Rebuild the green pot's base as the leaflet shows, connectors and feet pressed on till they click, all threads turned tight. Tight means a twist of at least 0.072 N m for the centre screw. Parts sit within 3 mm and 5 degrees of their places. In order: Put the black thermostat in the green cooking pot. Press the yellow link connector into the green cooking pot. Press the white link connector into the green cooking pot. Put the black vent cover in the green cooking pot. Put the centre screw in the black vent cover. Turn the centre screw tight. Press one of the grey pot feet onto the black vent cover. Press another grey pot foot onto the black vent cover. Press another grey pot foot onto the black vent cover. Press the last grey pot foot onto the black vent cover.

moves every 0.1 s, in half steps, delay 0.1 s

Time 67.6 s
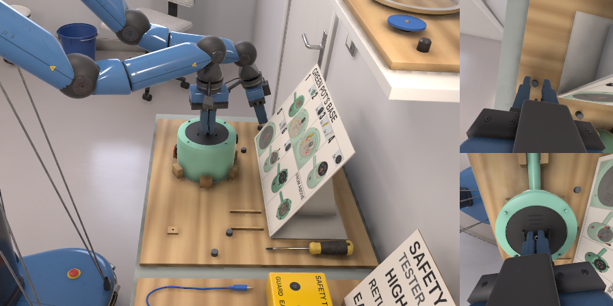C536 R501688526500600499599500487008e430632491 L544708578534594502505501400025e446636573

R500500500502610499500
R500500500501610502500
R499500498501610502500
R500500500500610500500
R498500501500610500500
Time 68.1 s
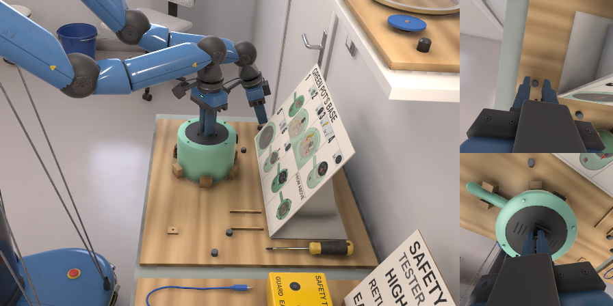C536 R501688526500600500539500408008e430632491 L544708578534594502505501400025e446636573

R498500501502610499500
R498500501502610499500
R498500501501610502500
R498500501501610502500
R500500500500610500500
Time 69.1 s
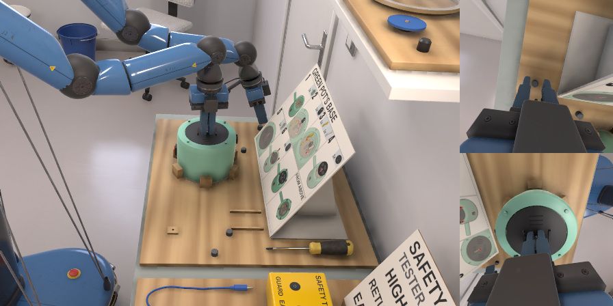C536 R501688526500600500401500512008e429632491 L544708578534594502505501400025e446636573

R500500500500610500500
R500500500500602500510
R500500500500564500505
hold
hold
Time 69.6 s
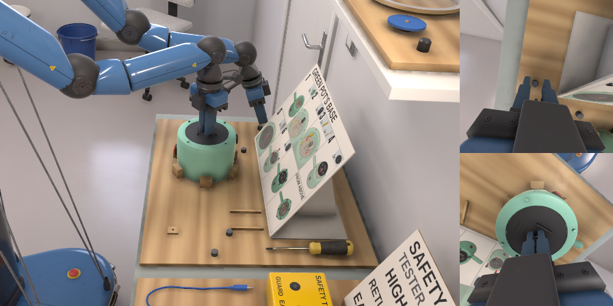C536 R501688526500600500432500573013e430632491 L544708578534594502505501400025e446636573

R500500500500500500500
hold
R498498501500498500500
R498490501500484500500
R500484500500462500500
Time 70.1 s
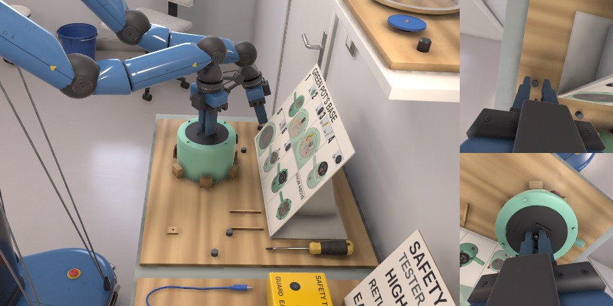C536 R501687526500600500426500567013e429632491 L544708578534594502505501400025e446636573

R500488500500432500500
R500494500500404500500
R500498500500392500500
R500500500500390500500
R499500498500392500500
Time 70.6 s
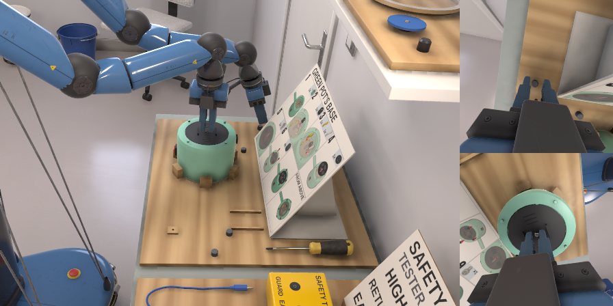C536 R501686526500600500402500481013e430632491 L544708578534594502505501400025e446636573

R497500499500390500500
R498500501500390500500
R500500500500390500500
R500498500500390500500
R500498500499390498500
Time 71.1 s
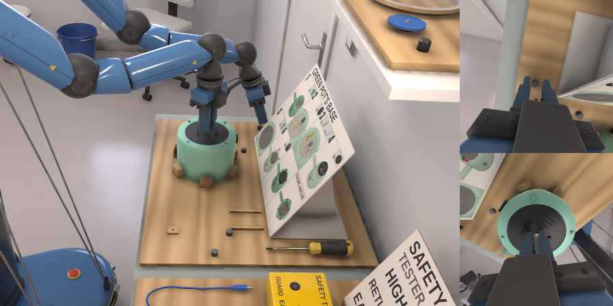C536 R501686526500600500468500405013e430632491 L544708578534594502505501400025e446636573

R500498500499390498500
R498500501500390500500
R498500501500392500500
R499500498500392500500
R499500498498390501500
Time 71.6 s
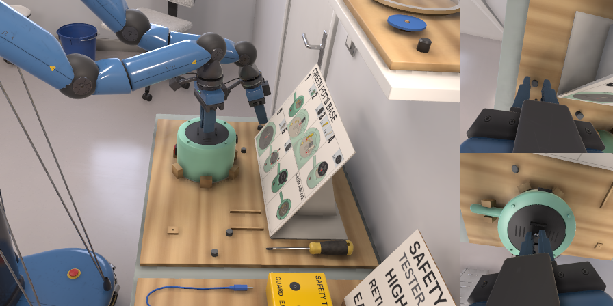C536 R501686526500600500557500418013e429632491 L544708578534594502505501400025e446636573

R500500500497390499500
R500498500499390498500
R500498500500390500500
R500500500500390500500
R500500500500390500500
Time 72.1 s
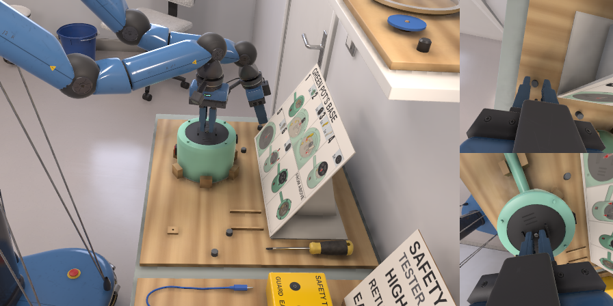C536 R501686526500600500598500518013e430632491 L544708578534594502505501400025e446636573

R498500501500390500500
R498498501499390498500
R500498500499390498500
R499500498500398500500
R499500498500436500500
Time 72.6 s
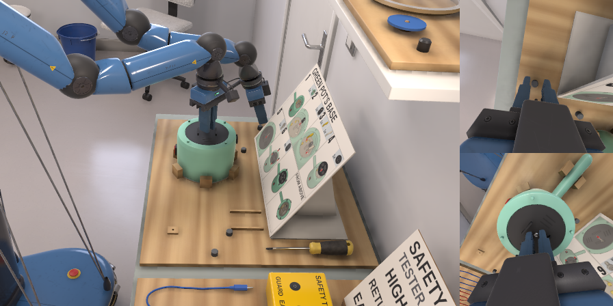C536 R501686526500600500545500589013e430632491 L544708578534594502505501400025e446636573

hold
hold
R498500501500500500500
hold
R500508500
R500514500500500500487
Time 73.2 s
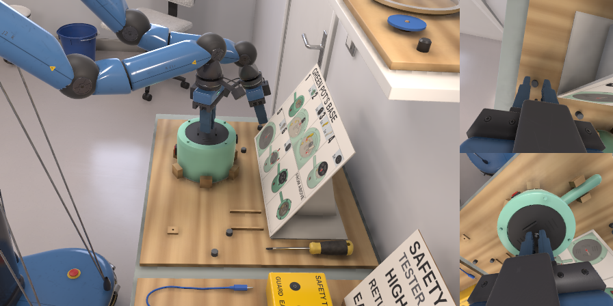C536 R501686526500600500536500593013e429632491 L544708578534594502505501400025e446636573

R500510500
hold
hold
hold
R498500501
